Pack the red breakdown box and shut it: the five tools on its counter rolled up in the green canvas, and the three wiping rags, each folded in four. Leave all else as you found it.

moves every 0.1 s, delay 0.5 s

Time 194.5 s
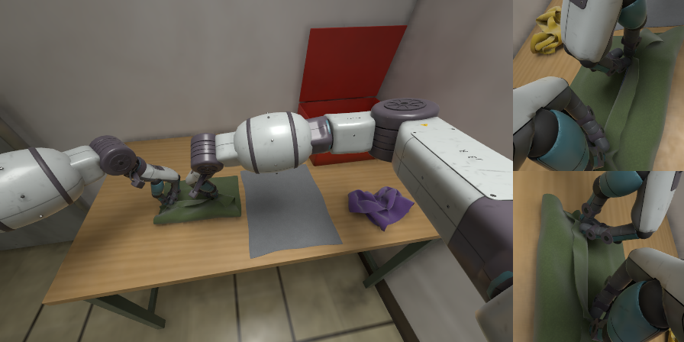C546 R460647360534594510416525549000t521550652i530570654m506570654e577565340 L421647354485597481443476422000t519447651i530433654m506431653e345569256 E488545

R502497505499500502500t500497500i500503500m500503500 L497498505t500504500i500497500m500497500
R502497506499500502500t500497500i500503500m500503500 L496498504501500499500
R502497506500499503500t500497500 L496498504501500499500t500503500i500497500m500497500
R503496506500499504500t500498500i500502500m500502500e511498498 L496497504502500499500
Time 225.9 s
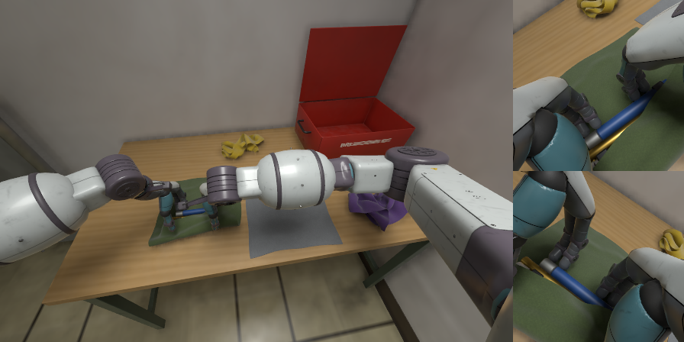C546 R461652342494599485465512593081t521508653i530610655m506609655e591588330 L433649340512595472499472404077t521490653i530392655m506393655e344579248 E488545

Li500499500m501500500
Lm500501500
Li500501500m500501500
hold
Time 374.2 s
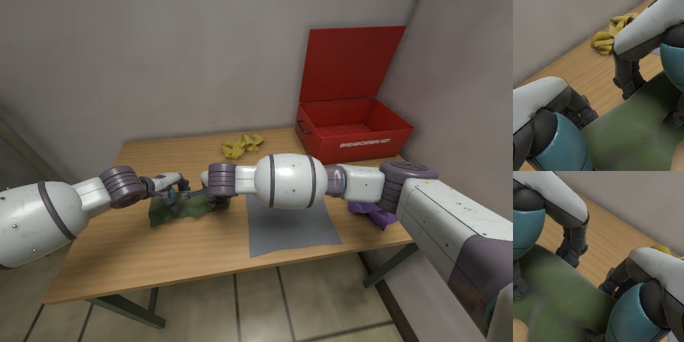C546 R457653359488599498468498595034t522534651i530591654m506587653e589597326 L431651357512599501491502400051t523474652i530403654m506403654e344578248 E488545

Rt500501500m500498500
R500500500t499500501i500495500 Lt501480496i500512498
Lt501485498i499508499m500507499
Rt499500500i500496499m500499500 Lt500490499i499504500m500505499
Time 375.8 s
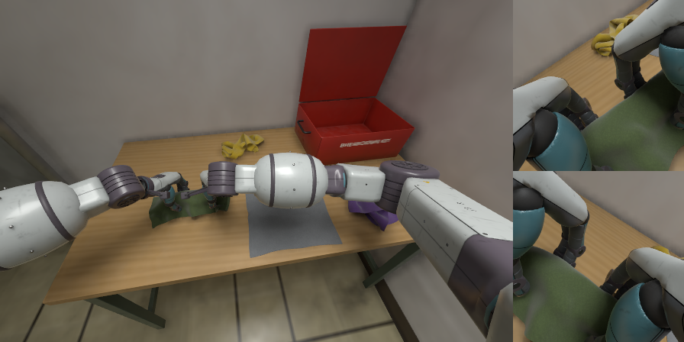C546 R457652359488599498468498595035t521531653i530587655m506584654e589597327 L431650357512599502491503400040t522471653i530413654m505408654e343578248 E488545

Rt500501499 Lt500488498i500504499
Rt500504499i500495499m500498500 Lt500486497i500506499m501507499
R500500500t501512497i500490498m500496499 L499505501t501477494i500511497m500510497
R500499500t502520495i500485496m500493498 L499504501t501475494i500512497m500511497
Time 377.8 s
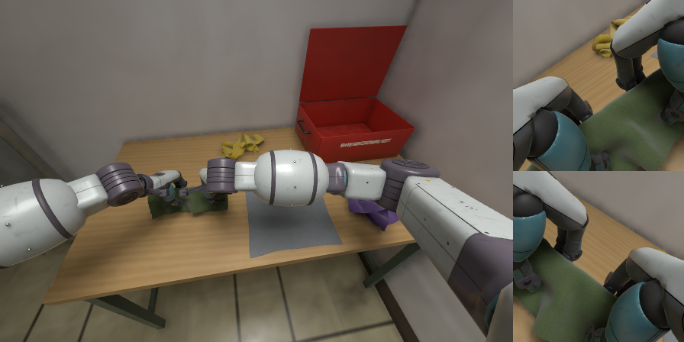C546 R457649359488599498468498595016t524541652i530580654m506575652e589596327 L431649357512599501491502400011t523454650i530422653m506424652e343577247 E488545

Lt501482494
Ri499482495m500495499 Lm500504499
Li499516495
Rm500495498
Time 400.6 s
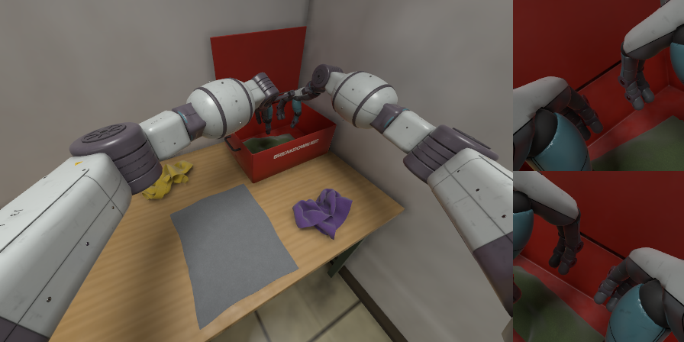C546 R534625450485599493442497582061t521517653i530599655m505599655e603577329 L511624439514599509526505403061t521483653i530401654m506401655e435568320 E488545

R499475502501500500500e486499497 L501476500501500501500e513509491
R499468501501501500500e483494496 L500468500e518503488
R500463500e483485495 L500464500e520495487
R501469499501500500500e483482495 L500470500501500500500e520490487
R500474500e482479495 L501475500e520486487
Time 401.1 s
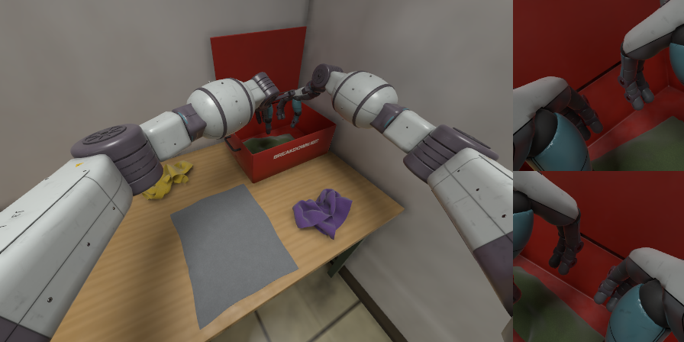C546 R534624450485599493442497582061t521517653i530599655m505599655e603577329 L511623439514599509526505403061t521483653i530401654m506401655e435569320 E488545

R500476501e482476495 L500477501501500501500e520482487
R500478500e481475495 L500479500e521480487
R500482499500500499500e479475494 L500482499e523480485
R500484499e475474493 L500485498e528479484
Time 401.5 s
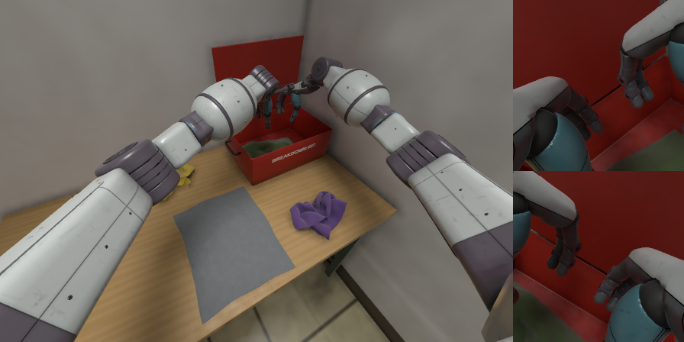C546 R533620455485599495443495582062t521517653i530599655m505599655e596584333 L510619444514599510525506403061t521483653i530401654m506401655e440579320 E488545

R500492499499500499500e469471492 L501492498499500500500e534476482
R500506498498500499500e469478494 L501506497e533481483
R500515498e479492496 L501514498498500500500e522495490
R500514499 L500514499
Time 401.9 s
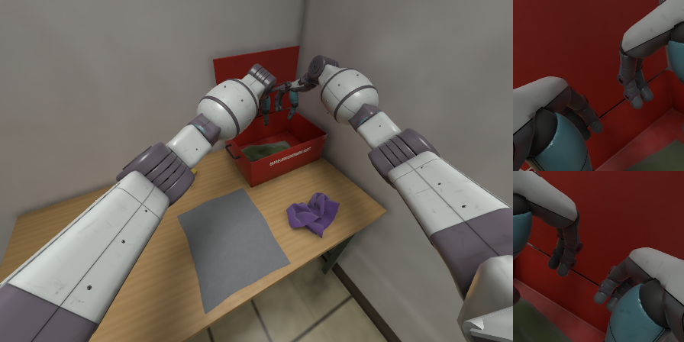C546 R532621462484599495443495582062t521517653i530599655m505599655e588586338 L508620452513599511525507404061t521483653i530401654m506401655e447583323 E488545

R500506501 L500505502500499500500
hold
R500491501500500500500
R500497496t500499500i500501500m500502500 L499498496t500501500i500498500m500499500
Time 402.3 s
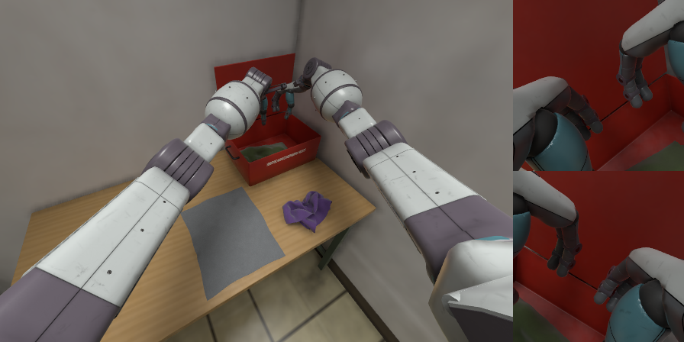C546 R529628472485599494442496582062t521517653i530599655m505599655e574584346 L506627462514599510525506403062t521483653i530401654m506401655e457583327 E488545

R499497489500501499500 L495498489500499501500e481512498
R499495481502501498500 L489495480500499502500t500501500e462519495
R498495468502501498500t500497500i500503500m500502500 L483495466500498503500t500503500i500498500m500498500e443521492
R497492459502500498500t500498500i500501500m500501500 L478494455499498503500t500502500i500499500m500499500e433516491
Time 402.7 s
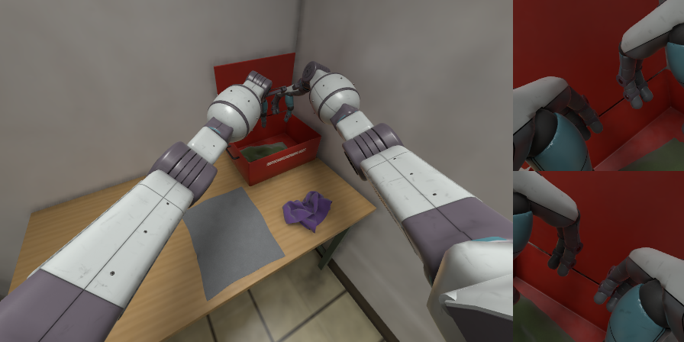C546 R530630471485599494443497582062t521517653i530599655m505599655e573585344 L506629461514599509526505404062t521483653i530401654m506401655e459584324 E488545

R495493453502500498500t500496500i500503500m500503500 L475495449498498503500t500503500i500497500m500497500e435515487
R493498453501500498500t500499500i500501500m500501500 L474500448497499502500t500501500i500499500m500499500e445519484
R491502456500501499500t500497500i500504500m500503500 L474503451497499501500t500503500i500497500m500496500e452521480
R491502459500501499500t500499500i500501500m500501500 L473503453497499501500t500501500i500499500m500499500e455519479
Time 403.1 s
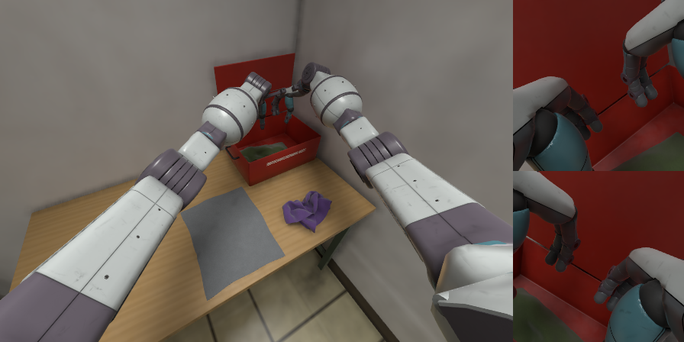C546 R529630466487599494443497582064t521516653i530600655m505601655e577590341 L503629455512599509527506404064t521484653i530399654m506400655e452588323 E488545

R490505460500500499500t500496500i500503500m500503500 L471505454497499501500t500504500i500497500m500496500e458518477
R489506460500500499500t500498500i500501500m500501500 L470506453497499502500t500502500i500499500m500499500e460517476
R488506460499500499500t500496500i500503500m500504500 L470506453t500504500i500497500m500497500e461515475
R488506460499500499500t500499500i500502500m500502500 L471507453498499501500t500502500i500498500m500499500e462514474
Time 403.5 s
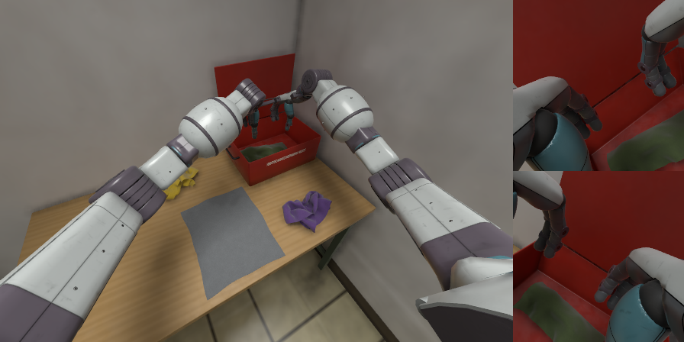C546 R527628449491600498444497583069t521513653i530603655m505603655e593602332 L494627436507599510529507405069t521487653i530397654m506397655e427596319 E488545

R488509461499500499500t500497500i500503500m500503500 L470510453498498501500t500503500i500497500m500497500e463514472
R487510461500501499500 L470510454497498501500e464512471
R486510461500501499500i500502500m501502500 L471510454t500502500i500498500m500497500
R486511460t501498500i500502500 L472512453498499501500i500498500
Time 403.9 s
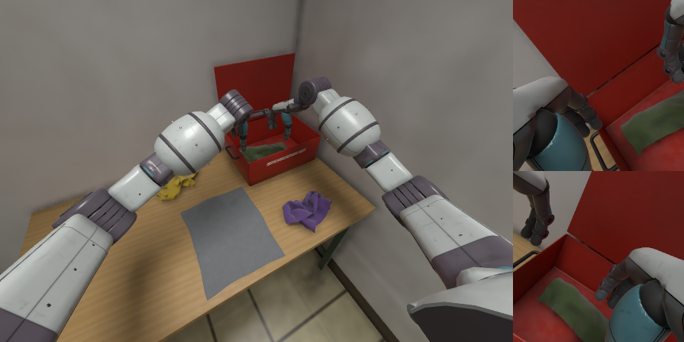C546 R523630432492600499445496583075t521510653i530605655m505605655e602610322 L482629418505599509531507405074t521490653i530395654m506394655e409604309 E488545

R486512460499500498500m500502500 L474514452498498502500t500501500
R486514459 L475515452e470508467
R486516459500501499500 L478517452497498501500e471507466
R486520459500501499500 L479520452497498501500e474508465
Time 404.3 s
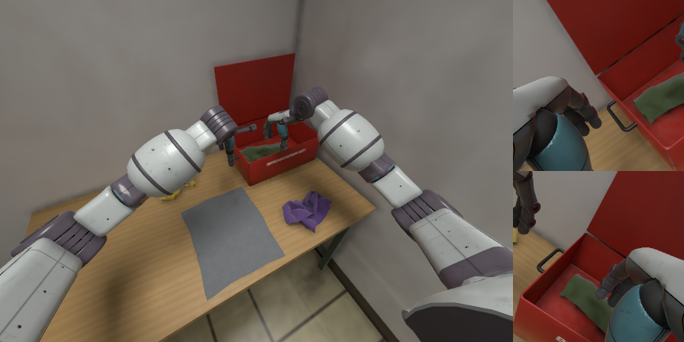C546 R518633417494600500446497584080t521507653i530608655m505608655e607615315 L470633399504600507533506406080t521493653i530392654m506391655e394610298 E488545

R485524460 L483525453498497501500e478510464
R486529461500500499500 L484530455498497501500
R486533463500501499500 L486534457498497501500
R487536465500501499500 L487536460498498501500
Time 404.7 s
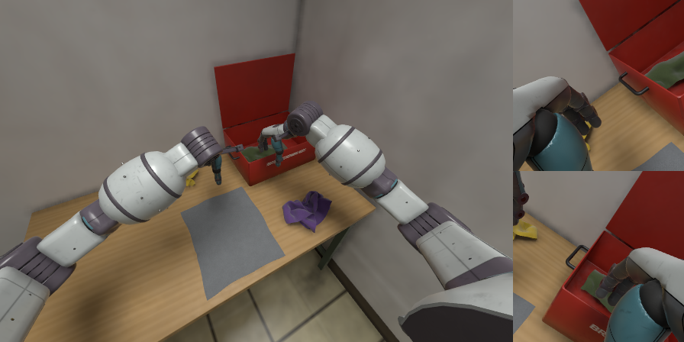C546 R513638400496600500446498584084t522506653i530610655m506610655e611620308 L459638380502600507535506406083t521494654i530390655m506390655e381615284 E488545

R487539467500501499500 L490539461498498501500e487509466
R488541468 L491541463499497501500e489509467
R488542469501501499500 L493542464499497501500e492509468
R488542471 L494542466499497501500e495510469
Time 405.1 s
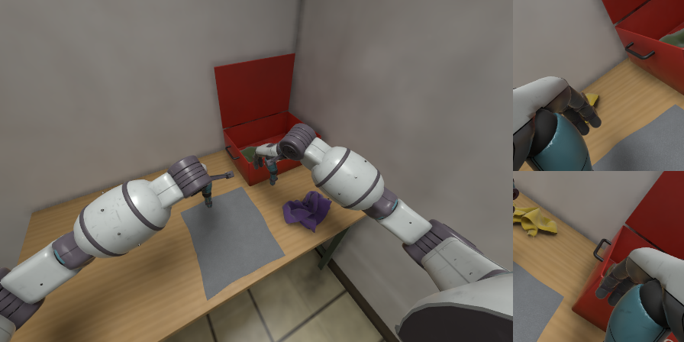C546 R507648384497600500447498585084t522506653i530610655m506610655e613626300 L452649362501600505538504408083t521494654i530390655m506390655e371619269 E488545

R490536476 L497536472499497500500e497508475
R493529482 L498528479499498500500
R496516491 L499516489
L500506496
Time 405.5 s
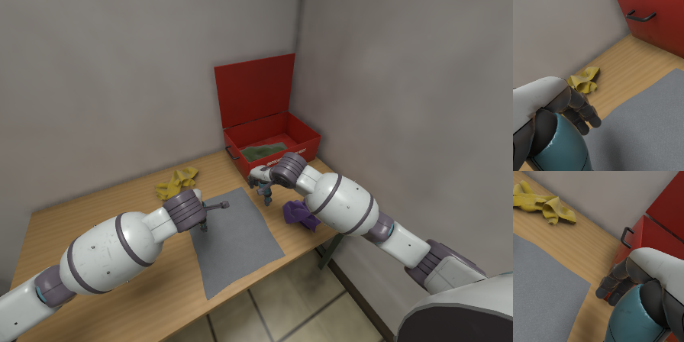C546 R502664371498600501449498586084t522506653i530610655m506610655e612634290 L448664346499600503542503409083t521494654i530390655m506390655e366623255 E488545

R500501500
hold
hold
hold
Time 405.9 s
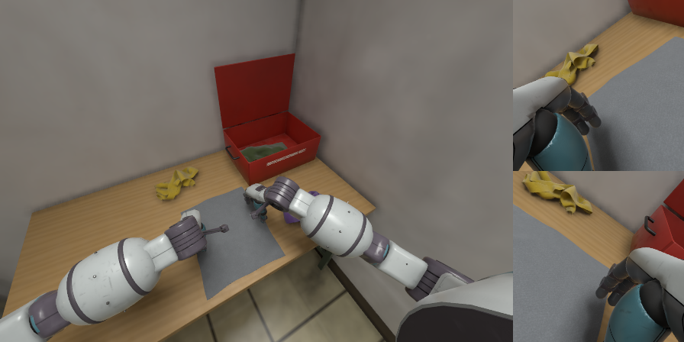C546 R498677362499600502449498586084t522506653i530610655m506610655e611640282 L446677336499600502544503410083t521494654i530390655m506390655e364626245 E488545

hold
L499500501
hold
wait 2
R500503500 L501503500
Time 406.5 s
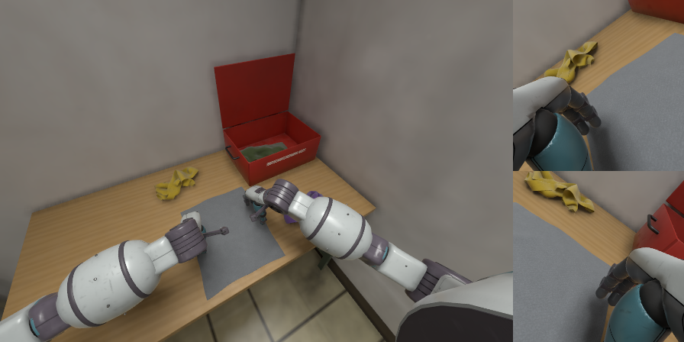C546 R498678362499600501449498586084t522506653i530610655m506610655e611641280 L446678335499600502544502410083t521494654i530390655m506390655e364627244 E488545

R500507500500500499500 L501506500
R500511500 L501510499
R501513500 L501511499
R501514500 L501513498
R501514500 L501512499
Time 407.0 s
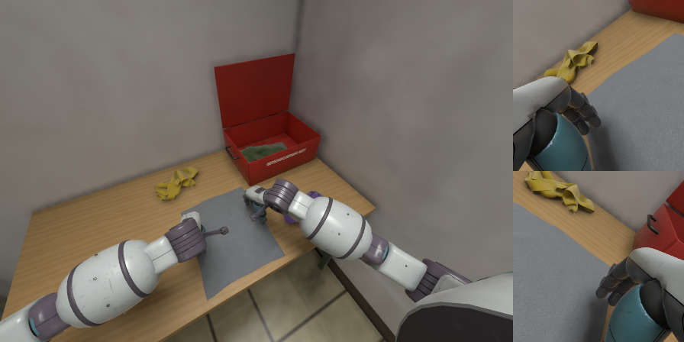C546 R498678362499600501449498586084t522506653i530610655m506610655e611641280 L446678336499600502544502410083t521494654i530390655m506390655e364626244 E488545

R500512500 L501510499
R500510500 L501508499500499500500
hold
Lt501501500
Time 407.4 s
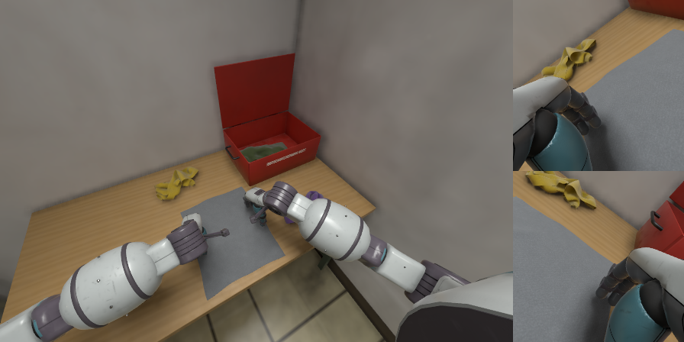C546 R498682362500600501449499586084t522506653i530610655m506610655e610641279 L447681335499600502544502410083t521494654i530390655m506390655e365628243 E488545

hold
hold
Lt501500500i500501500
Rt500508500i500494500m500497500 Lt501493500i500506500m500503500
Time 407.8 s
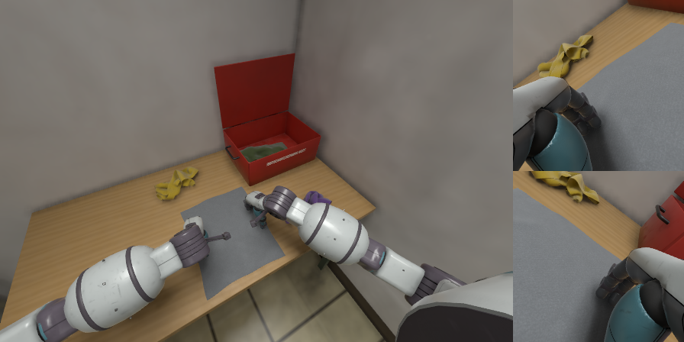C546 R498687362500600501449499586084t522506653i530610655m506610655e610642278 L447685335499600502545502411083t521494653i530390655m506390655e366629242 E488545

Rt500517500i499489500m500494499 Lt501486500i500510500m500505499
Rt501524499i499485500m500492499 Lt502481499i500512500m500507499
R500503501t501522498i500488499m500492499 L499503501t502483499i500510500m500507500
Rt500492500i500506500m500501501 Lt500506500i500495500m500500501
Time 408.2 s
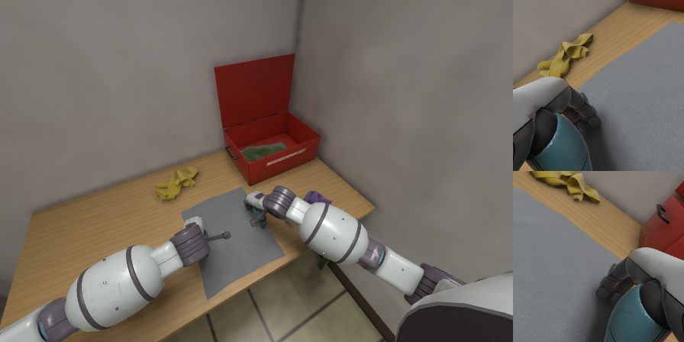C546 R498687362500600501449499586084t522506653i530610655m506610655e610642279 L447685335499600501545501411082t521493653i530390655m506390655e366629242 E488545

Rt500482500m500503501 Lt500513500
Rt500478500 Lt500515500m500497500
Rt500484500 Lt500512500
R500500500500500500500 L500500500500500500500
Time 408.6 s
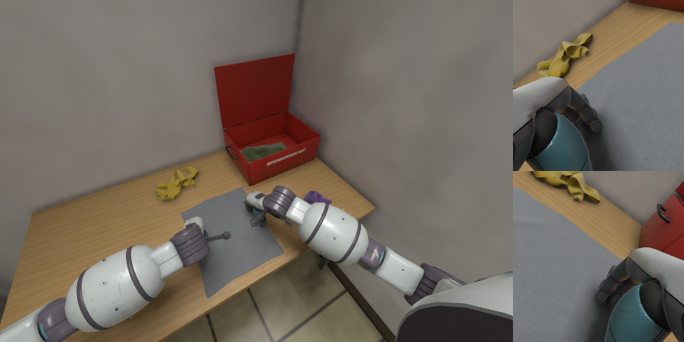C546 R498687362500600500449500586063t521518653i529599655m506605654e610642279 L447685335499600501545501411066t521484653i530400655m506395654e366629242 E488545

Lm500499500
Rt500501500 Lm500499500
Rt500506500 Lt500496500
Rt500507500 Lt500494500
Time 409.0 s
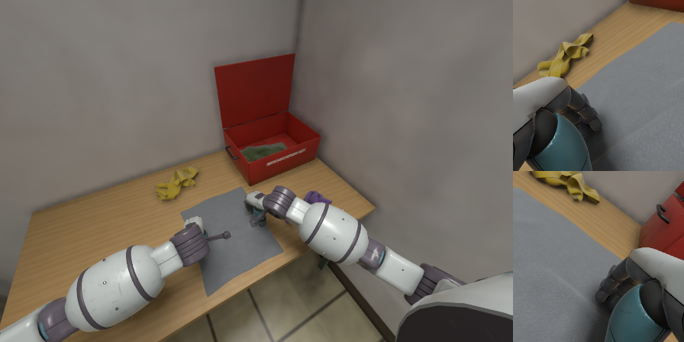C546 R499687362500600501449499586072t521512653i529604655m506605655e610642278 L447685335499600501545502411071t521488653i530396655m506396654e366629242 E488545

Rt500503500i500503500m500502500 Lt500497500i500497500m500498500
R500502500t500501500 L500502500
R500504500501500501500t500502500i501500500m501500500 L500504500t500498500i499500500m500501500
Rt500504500i500497500m500498500 Lt500495500i500504500
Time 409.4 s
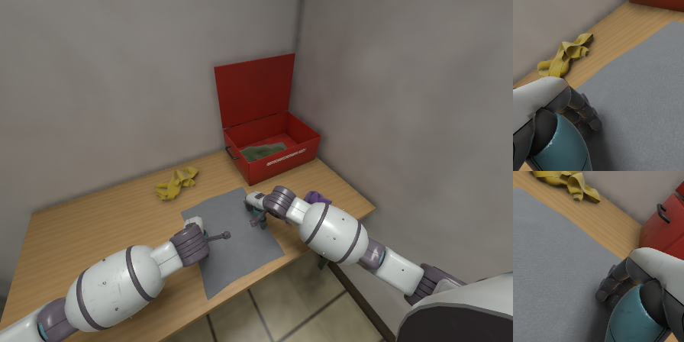C546 R498687362500600501449500586082t521503653i529605655m506605655e610642278 L447685335499600501545501411080t521495653i530395655m506394654e366629242 E488545

Rt501510501i500494500m500496500 Lt501490500i500507500m500503500
Rt500502500i500499500m500499500 Lt501486500i500509500m500504500
Rm500501500 Lt501490500i500505500m500504500
R500504501t501503500i500501500m500499500 L499504501501500501500i500503500m500504500
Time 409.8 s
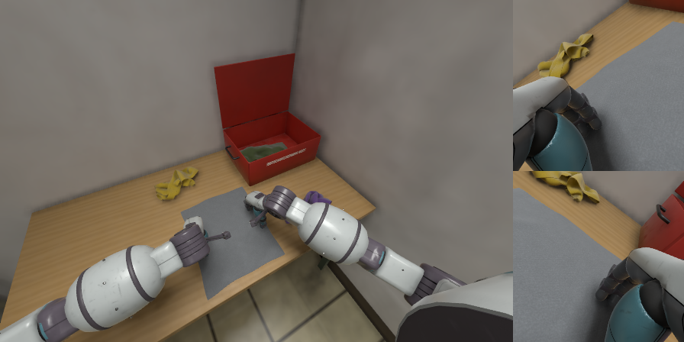C546 R498687362500600501449499586078t521508653i529607655m506607655e610642278 L447685335499600502545502411078t521491653i530393655m506393654e366629242 E488545

Rt501505501i500497500m500498500 Li500502500m500504500
Rt501510500i500493499m500496499 Lt500498500i500501500
Rt501515499i500490499m500495499 Li500501500
Rt502521498i500489499m500494499 Lm500501500
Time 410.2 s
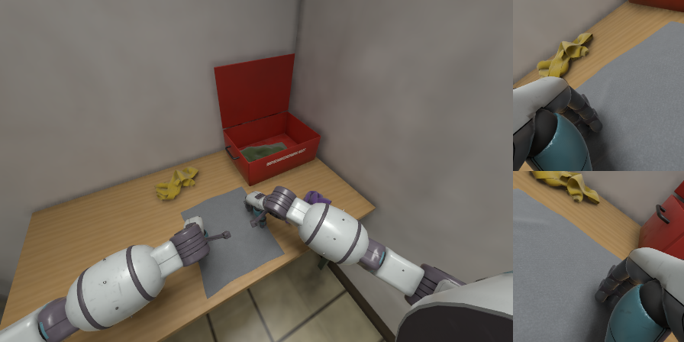C546 R498687362499600501449499586073t521510653i530603655m506604655e610642279 L447685335500600501545501411067t521486653i530400655m506395654e366629243 E488545

Rt501502501i500504501m500501501 Lt500500501i500499500
Rt500496501 Lt500502500i500497500m500499500
Rt500491501 Lt500503500i500496500m500498500
Rt500491500m500501500 Lt500503500
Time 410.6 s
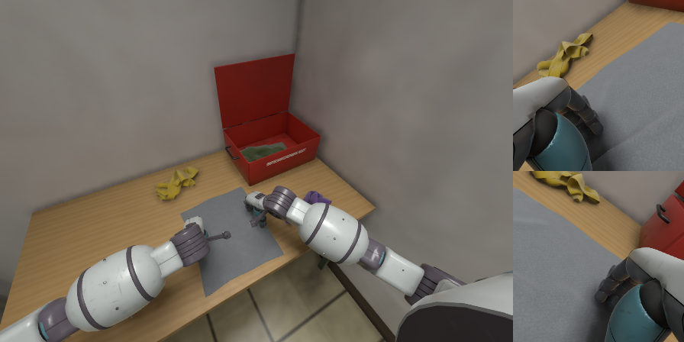C546 R498687362500600501449499586071t521510653i530601654m506602654e610642279 L447685335499600501545501411060t521482653i530403655m506400654e366629243 E488545

Rt500491500 Lt500503500
R500500500500500500500t500491500 L500500500500500500500
Rt500491500
Lt500503501
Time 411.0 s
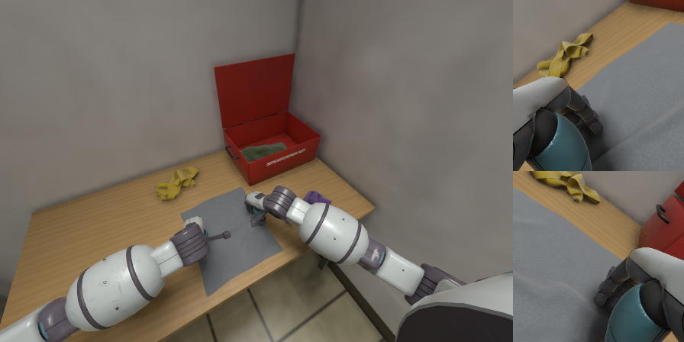C546 R498687362499600501449499586059t522521653i530599655m506601655e610642278 L447685335499600501545501411061t521483653i530402655m506401654e366629242 E488545

Rt500501500 Lt500501500m500499501
Rt500504500 Lt500499500
R500501500t500505500 L500501500m500500501
Lm500501500
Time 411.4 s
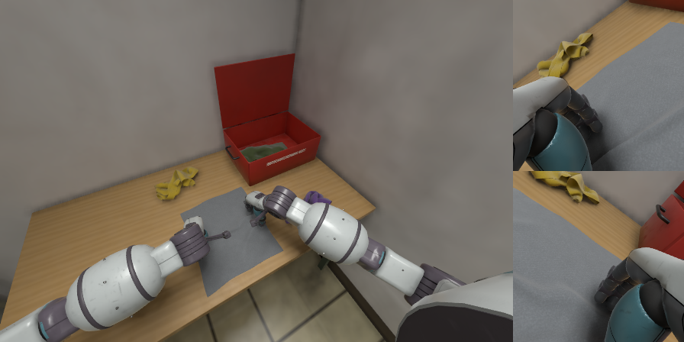C546 R498687362499600501449499586066t522515653i530601655m506601655e610642278 L447685335500600500545501411065t521484653i530399655m506399654e366629242 E488545

hold
Ri500501500m500501500 Lm500500499
R500500500t500499500i500502500m500502500
R500498501t499500500i500501500m500501500
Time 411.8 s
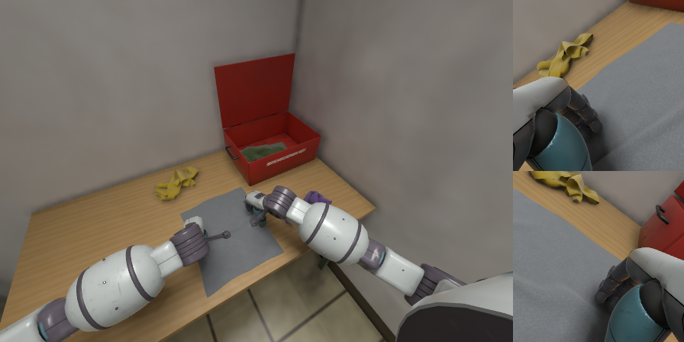C546 R498686362499600501449499586069t522511653i530601655m506601655e610642278 L447685335500600501545501411067t521486653i530399655m506398655e366629242 E488545

R499497502t500496500i500504500m500503500
R498498504499500500500m500503500
R498501504t500497500
R498503503
R499505500
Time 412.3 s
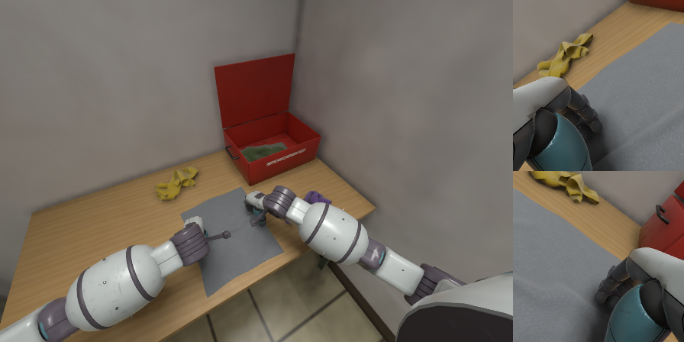C546 R498687362499600501449499586068t522514653i530602655m506602655e610642278 L447685335499600501545501411066t521486653i530399655m506399654e366629242 E488545

R500505500
hold
R500503500
hold
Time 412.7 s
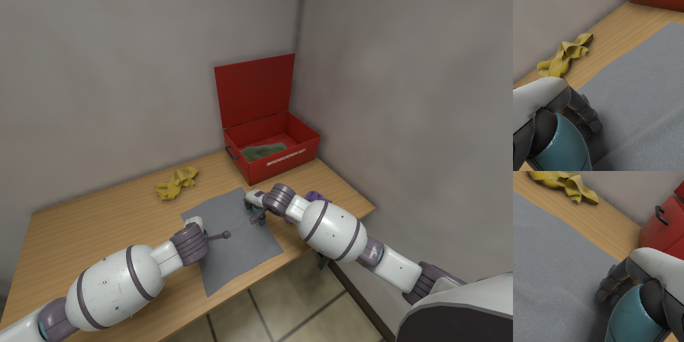C546 R498686364499600500449499586074t521510653i530605655m506605654e609642280 L447685335499600501545501411066t521486653i530399655m506399654e366629242 E488545

hold
Rt500501500i500501500 Lt500499500
Rt500502500 L500502500m500501500
Rt501508500i500496500m500498500 L500503500t500498500i500502500
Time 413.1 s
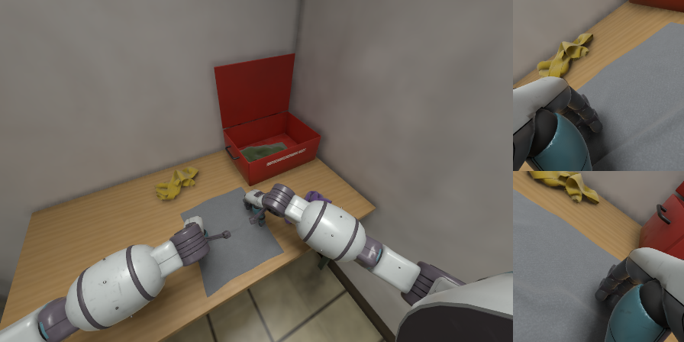C546 R497687364499600500449500586075t521510653i530606655m506605654e608643280 L447685335500600501545501411066t521486653i530399655m506399654e366629242 E488545

Rt501518499i500490499m500494499 Lt500496500
Rt502528497i500483499m500490499 Lt501488499i500508499m500503500
Rt502526496i500484498m500489498 Lt502480498i500512499m500506500
Rt501515498m500492500 Lt502479497i500513498m500508499
Rt500500501i500499499m500498500 Lt501487498i500508499m500507499
Rt499485503i500508501m500504501 Lt500497500m500506500
Rt499478503i500513502m500507502 Lt499503502i500501501
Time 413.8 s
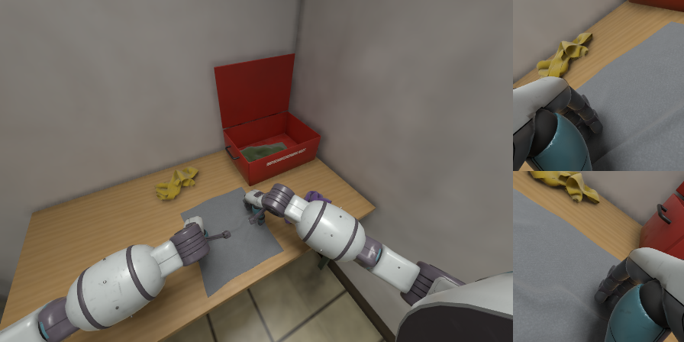C546 R497687364500600500449500586059t521520653i530599654m506602654e608643280 L447685335500600501545501411063t521484653i530401655m506399654e366629242 E488545

Rt499478502m500507501 L500502500t499504502i500500501
Rt499481501 Lt499504501m500502501
Rt499486500 Lm500502501
Rt499489500 Lt499504501
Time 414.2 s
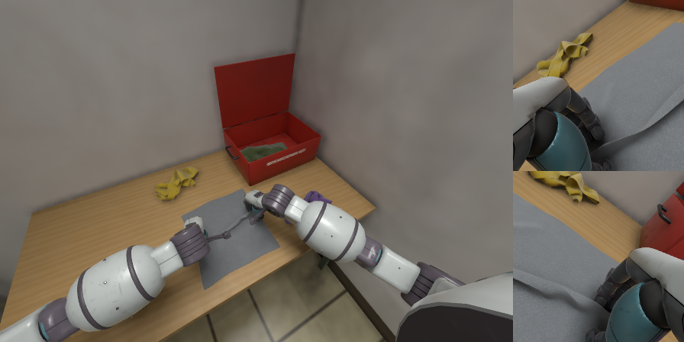C546 R497687364499600500449499586032t523538651i530588653m506593653e608643279 L447686335499600501545501411032t523463651i530414653m506408653e366629242 E488545

Rt499495500i500499500m500498500 Lt499504501
Rt500506500i500497500m500499500 Lt499506501i500498500m500499500
Rt501517499i500493499m500497500 Lt499510501i500493501m500495500
R501503500t502526497i500488498m500494499 Lt500513501i500491501m500493500
